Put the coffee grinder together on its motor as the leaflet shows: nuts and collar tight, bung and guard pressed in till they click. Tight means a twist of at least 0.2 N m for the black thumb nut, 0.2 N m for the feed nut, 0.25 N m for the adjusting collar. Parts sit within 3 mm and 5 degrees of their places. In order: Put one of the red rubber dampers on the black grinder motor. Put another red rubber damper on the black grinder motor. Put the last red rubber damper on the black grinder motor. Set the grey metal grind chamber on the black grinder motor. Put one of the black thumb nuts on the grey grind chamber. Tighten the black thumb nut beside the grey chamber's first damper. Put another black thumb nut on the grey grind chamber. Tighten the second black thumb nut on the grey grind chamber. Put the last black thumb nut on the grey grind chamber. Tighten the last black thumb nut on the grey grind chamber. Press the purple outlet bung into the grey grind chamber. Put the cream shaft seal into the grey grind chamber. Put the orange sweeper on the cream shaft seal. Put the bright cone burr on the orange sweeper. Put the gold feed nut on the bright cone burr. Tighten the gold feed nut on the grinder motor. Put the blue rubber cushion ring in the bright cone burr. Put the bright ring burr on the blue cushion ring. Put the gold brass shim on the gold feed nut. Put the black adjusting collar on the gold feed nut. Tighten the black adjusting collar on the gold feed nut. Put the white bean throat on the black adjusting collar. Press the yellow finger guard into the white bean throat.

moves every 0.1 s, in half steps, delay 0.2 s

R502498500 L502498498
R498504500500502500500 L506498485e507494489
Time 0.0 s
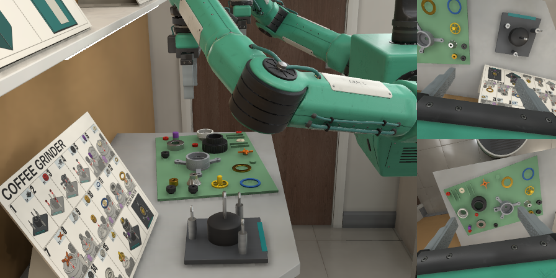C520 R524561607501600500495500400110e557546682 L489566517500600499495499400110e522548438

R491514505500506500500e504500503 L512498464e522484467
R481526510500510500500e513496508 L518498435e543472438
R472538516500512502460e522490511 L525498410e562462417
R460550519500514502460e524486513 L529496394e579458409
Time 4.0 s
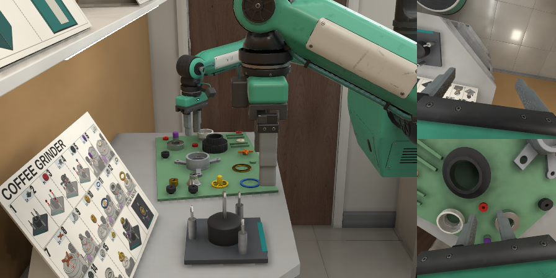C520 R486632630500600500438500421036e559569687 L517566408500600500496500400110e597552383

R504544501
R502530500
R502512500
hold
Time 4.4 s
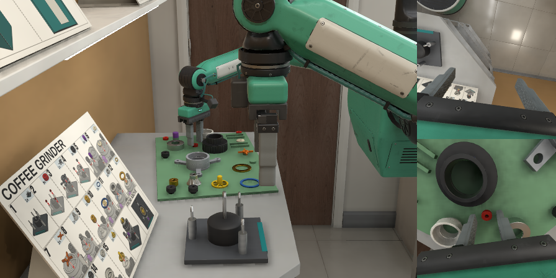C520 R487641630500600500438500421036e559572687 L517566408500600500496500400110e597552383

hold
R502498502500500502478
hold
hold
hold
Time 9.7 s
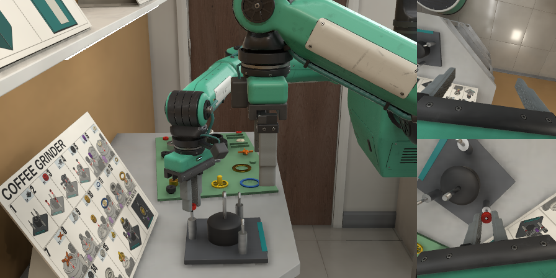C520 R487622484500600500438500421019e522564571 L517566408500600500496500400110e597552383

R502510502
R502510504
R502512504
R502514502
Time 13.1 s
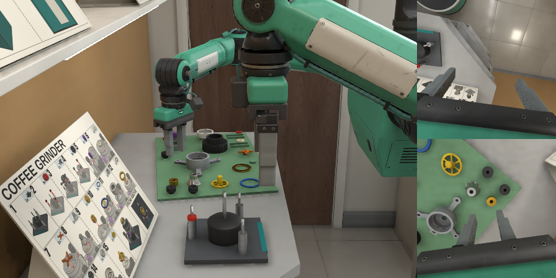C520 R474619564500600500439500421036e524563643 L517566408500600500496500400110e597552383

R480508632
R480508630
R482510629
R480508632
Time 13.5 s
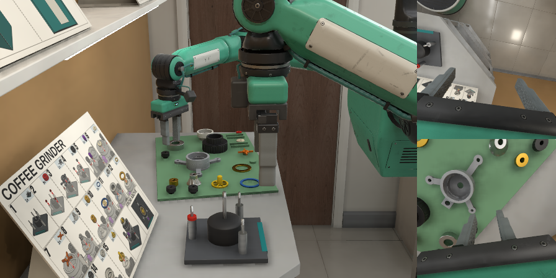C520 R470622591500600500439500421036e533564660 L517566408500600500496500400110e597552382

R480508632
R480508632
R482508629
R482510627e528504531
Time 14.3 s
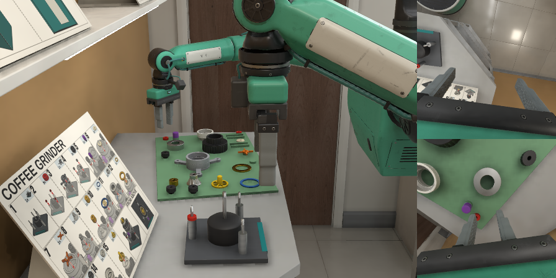C520 R461628643500600500439500421036e547568677 L517566408500600500496500400110e597552382

R498524518
R501514506
hold
hold
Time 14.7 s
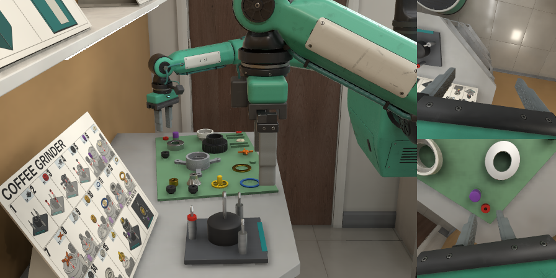C520 R460633649500600500439500421036e548570678 L517566408500600500496500400110e597552383

R504510499
R506522499
R506532499
R504530499
R502524500
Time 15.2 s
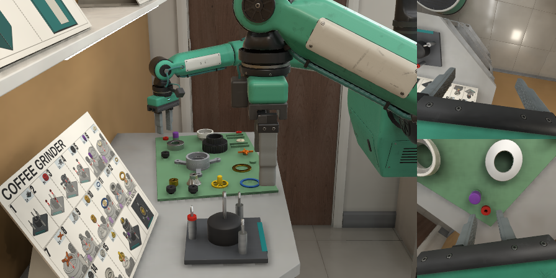C520 R461636648500600500439500421036e548572678 L517566408500600500496500400110e597552383

R502516502
R502508502
hold
hold
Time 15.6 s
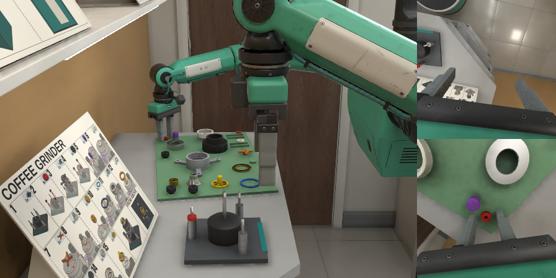C520 R461641648500600500439500421036e548573678 L517566408500600500496500400110e597552383

hold
R502498500500500498478
hold
R502498500500500500500
hold
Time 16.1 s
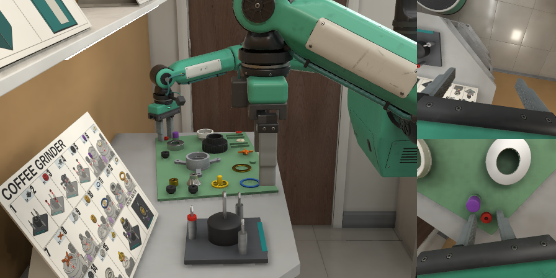C520 R461641648501600500439500421021e548573678 L517566408500600500496500400110e597552383

R502486502
R504466499500500500494
R508442483
R517420458
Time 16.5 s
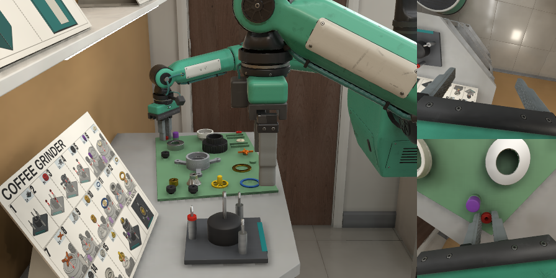C520 R461640648500600500439500421019e548572678 L517566408500600500496500400110e597552383

R529424426
R539446398
R545470379e481480480
R545484375
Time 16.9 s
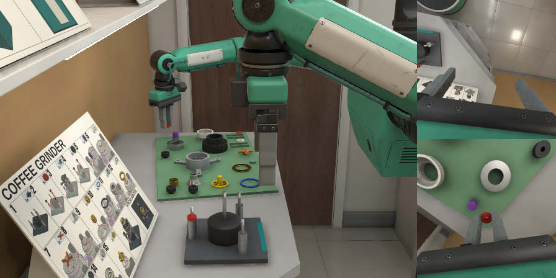C520 R465626637500600500439500421019e548567678 L517566408500600500496500400110e597552383

R545488375
R547488375
R548488373
R546488373
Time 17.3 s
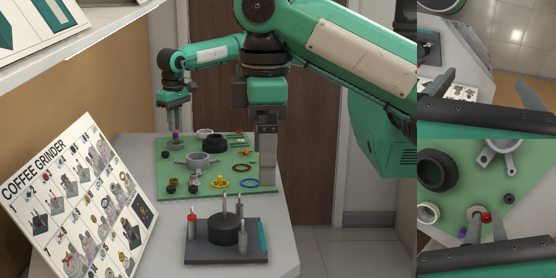C520 R474622611501600501439501421019e542564672 L517566408500600500496500400110e596552383

R547488375
R547488375e453486433
R547488379
R547488377
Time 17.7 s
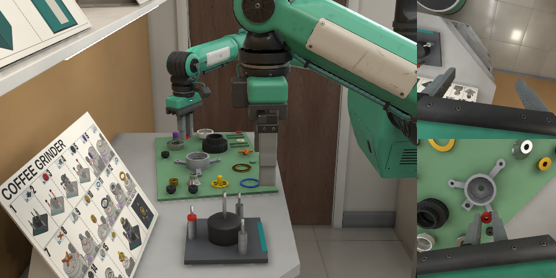C520 R483620585501600501439501421019e533562660 L517566408500600500496500400110e597552383

R547488377498500500500
R547488375
R547488377
R547488377e467488397
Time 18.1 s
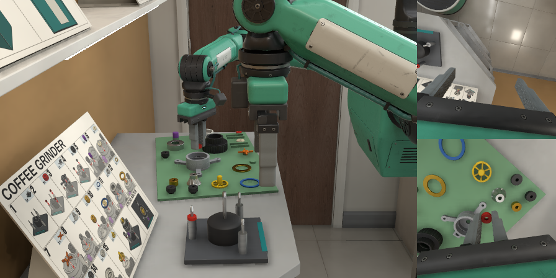C520 R493618559501600501439501421019e524560642 L517566408500600500496500400110e597552383

R547486377e472486391
R547486375e477488386
R547488377
R547488377
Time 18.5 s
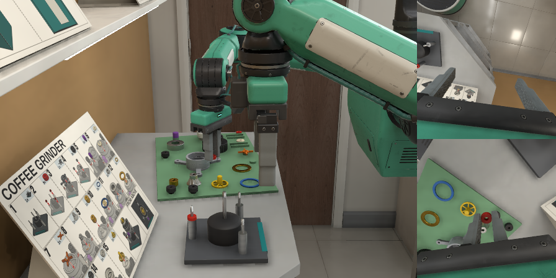C520 R502615533501600501439501421019e518557620 L517566408500600500496500400110e597552383

R542492390
R536494405
R527502430
R519508457
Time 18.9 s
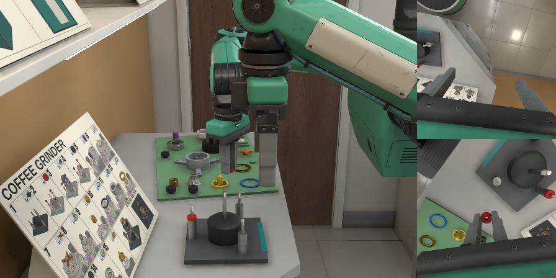C520 R510614508501600501439501421019e517556598 L517566408500600500496500400110e597552383

R510510481
R503504494
R504500499
hold
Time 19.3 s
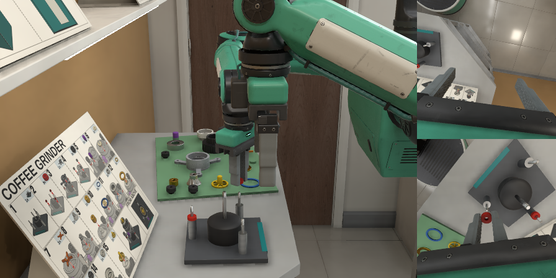C520 R513615499500600501439501421019e518557592 L517566408500600500496500400110e596552383

hold
R502500504
R502504504
R502508504
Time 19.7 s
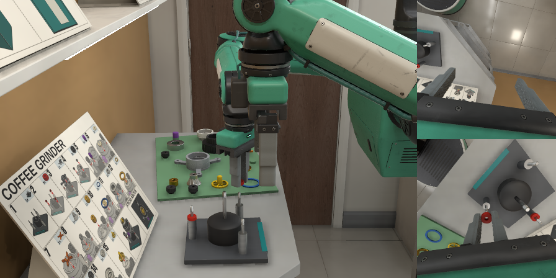C520 R514615499500600501439501421019e518558592 L517566408500600500496500400110e597552383

R502510502
R502510502
R504510501
R504510501
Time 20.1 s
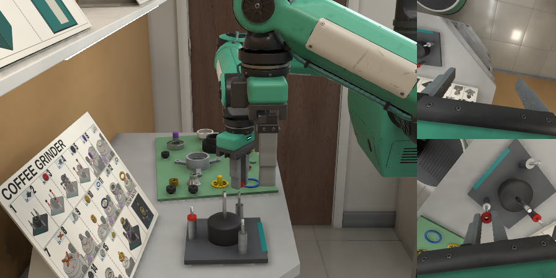C520 R514617499500600501439501421019e518559592 L517566408500600500496500400110e597552383

R502510502
R500510502
R502510502
R502510502
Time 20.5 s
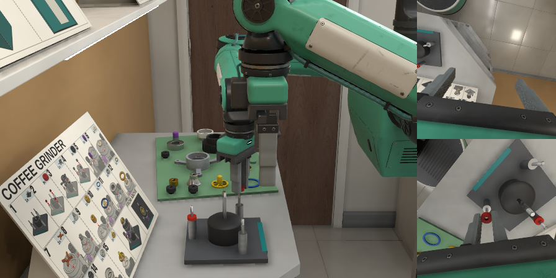C520 R514620499501600501439501421019e517560591 L517566408500600500496500400110e597552383

R502510502
R502514502
R502518502
R502522502
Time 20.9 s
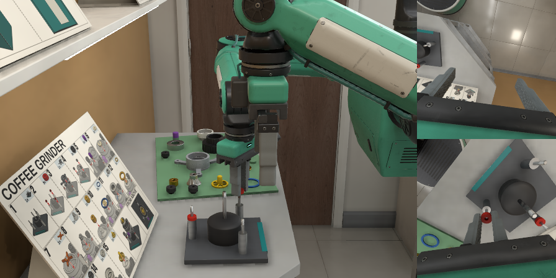C520 R514621499500600500439500421019e517560591 L517565408500600500496500400110e597552383

R502512502
R504508503
R504512503
R502512502
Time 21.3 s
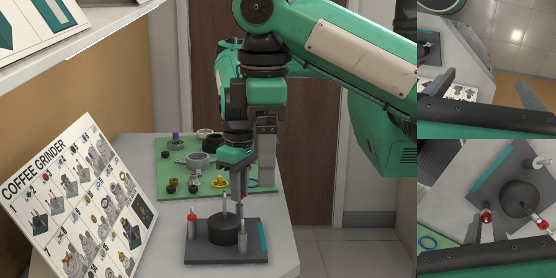C520 R514624499500600501439501421019e517562591 L517566408500600500496500400110e597552383

R502512502
R502510502
R502508502
R502506502
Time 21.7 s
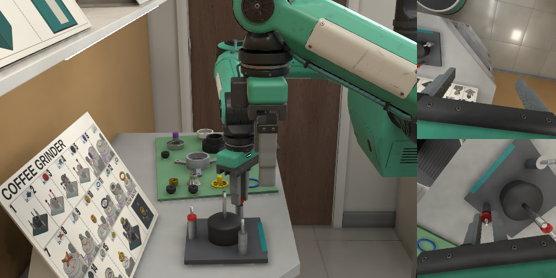C520 R514627499500600501439501421019e517564591 L517566408500600500496500400110e597552383

hold
hold
R502500502500500500515
R502500502500500500507
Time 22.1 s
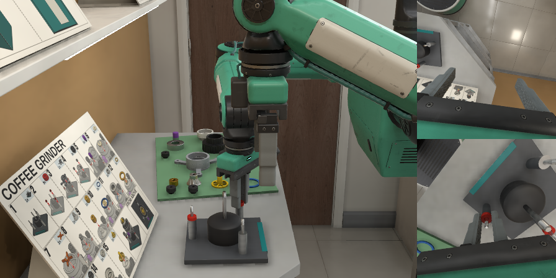C520 R514629499500600501439501421019e517564591 L517566408500600500496500400110e597552383

hold
hold
hold
hold
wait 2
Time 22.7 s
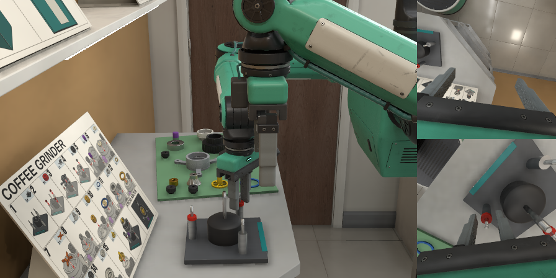C520 R514629499500600501439501421034e517565591 L517566408500600500496500400110e597552383

R502494502
R502474504
R503452508498502500500
R504434532498504500500
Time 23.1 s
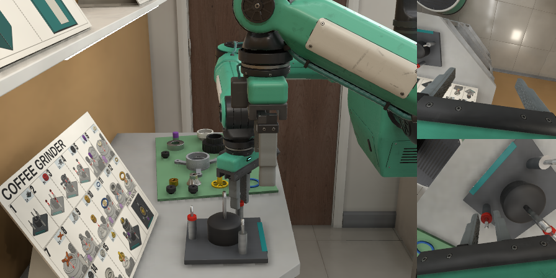C520 R514628499501600501439501421026e517564591 L517566408500600500496500400110e597552383

R506432564500508500500
R507454602500512500500
R510486626500514500500
R512504640500514500500
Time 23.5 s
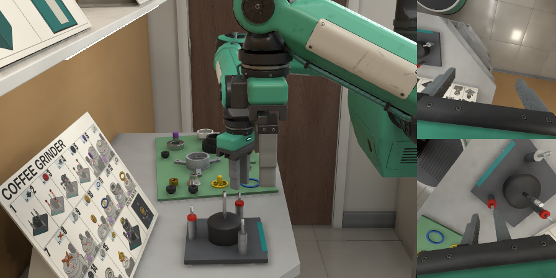C520 R514616508500600500436500423026e517557604 L517566408500600500496500400110e596552383

R512508638500516498510
R511510638502516498500
R511512638502518500500
R514512639502520500500e549506629
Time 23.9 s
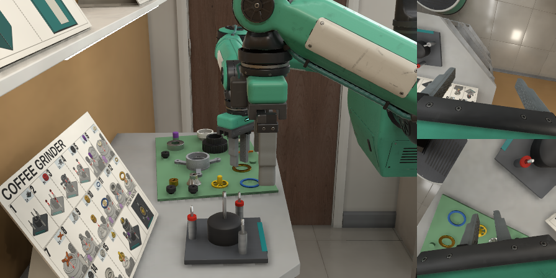C520 R516616536500600499428500431036e521558632 L517566408500600500496500400110e597552383

R512512642500520500500e561508627
R512512640500520500500e570510622
R511512638502520498500e580510621
R511512638502520498500e589512612
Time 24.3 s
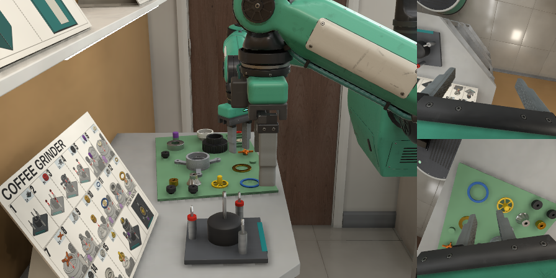C520 R518619564500600499419499441036e533560659 L517566408500600500496500400110e597552382

R512510640502520500500e601518610
R512510640502522500500e608518601
R512510638500522500500e614512588
R511512638500520500500
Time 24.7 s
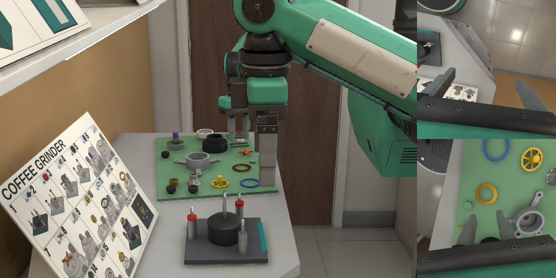C520 R520621593500600500411500454036e554563683 L517566408500600500496500400110e597552382

R512510640502520500500
R512510640502520500500
R511510638502518500500
R511512638502516500500
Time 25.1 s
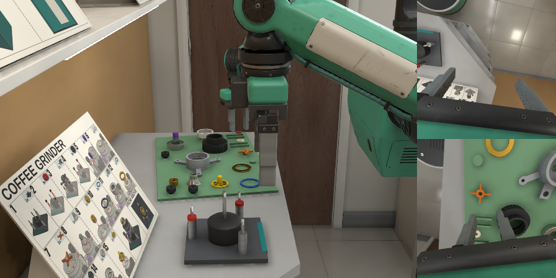C520 R523624621500600499406500467036e580566698 L517566408500600500496500400110e597552383

R510514630502516500500
R508522614502516500500
R507530588502514500500
R505534554502512500500
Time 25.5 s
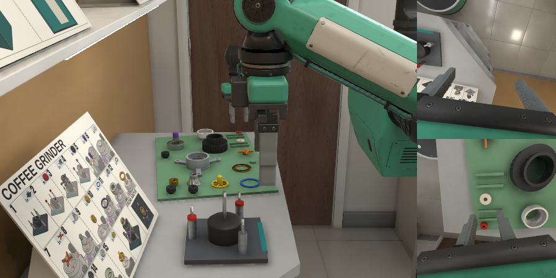C520 R525626648500600499402500479036e601570704 L517565408500600500496500400110e597552383

R503530524500510500500
R503518506
hold
R502498500
